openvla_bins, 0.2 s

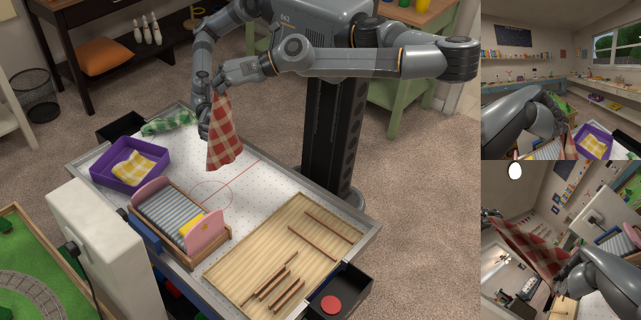R -41 -83 1333, 80 38 -46, -60 58 -56, 0, tips 16 38 124, 24 50 125, 6 48 125, -13 48 121. L -56 -200 1138, -52 26 82, 81 -17 57, 0, tips 15 -38 124, 24 -49 124, 6 -49 125, -13 -48 121. Base. Camera 1070, -4 -72 -69

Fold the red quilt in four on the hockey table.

128 127 129 128 126 127 0 128 128 128 128 128 128 128 128 128 128 128 128 129 128 128 129 129 128 0 128 128 128 128 128 128 128 128 128 128 128 128 128 128 128
